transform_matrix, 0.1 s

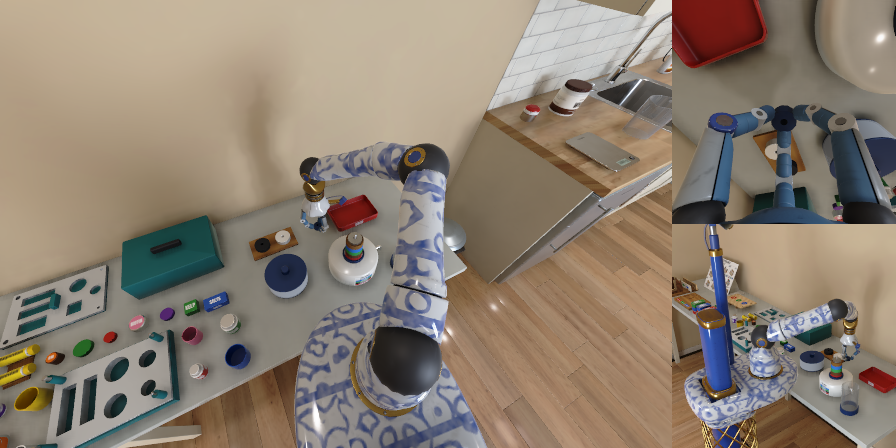R 564 34 94, -1 1 -100, -78 63 1, 24, tips 0 -20 146, 18 10 146, -16 9 146. Base. Head -17 53. Camera 11 130 830, 58 -17 -80, -29 -96 0
matrix: -0.630 -0.777 -0.009 0.564 -0.777 0.630 0.008 0.034 0.000 0.012 -1.000 0.094; gripper: 0.024; thumb: 0.000 -0.020 0.146; index: 0.018 0.010 0.146; middle: -0.016 0.009 0.146
base: 0.000 0.000 0.000
head: -0.292 0.920

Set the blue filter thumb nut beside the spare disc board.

matrix: -0.801 -0.599 0.003 0.587 -0.599 0.801 0.012 0.049 -0.010 0.007 -1.000 0.049; gripper: 0.009; thumb: 0.000 -0.009 0.142; index: 0.002 0.002 0.138; middle: -0.002 0.001 0.139
